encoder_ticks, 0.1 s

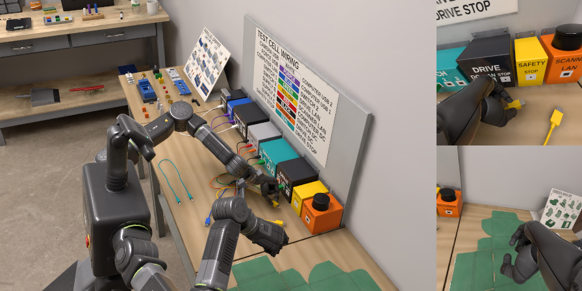R joints 152 76 -106 127 -94 92 -98, 419 -318 241, 13 22 -97, 87 -50 0, 8, tips 18 30 107, 18 64 108, 7 43 74, -10 41 66, -22 39 60. L joints 112 24 -115 94 54 -50 117, 626 28 29, 14 -43 -89, -95 -31 0, 1, tips 15 -35 124, 16 -60 125, 6 -44 68, -9 -40 59, -21 -39 54. Torso joints 185. Base. Camera 4 -1016 1183, 28 75 -59, 94 -35 0
3780,2918,842,3488,984,3090,934,8,18,30,107,18,64,108,7,43,74,-10,41,66,-22,39,60,3325,2326,739,3118,2667,1481,3380,1,15,-35,124,16,-60,125,6,-44,68,-9,-40,59,-21,-39,54,185,0,0,2048

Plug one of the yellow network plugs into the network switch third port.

3779,2919,841,3489,983,3089,934,8,18,30,107,18,64,108,7,43,75,-10,40,65,-21,39,59,3363,2332,739,3135,2707,1471,3366,0,17,-54,117,19,-39,117,6,-44,65,-9,-41,57,-21,-40,53,186,0,0,2048
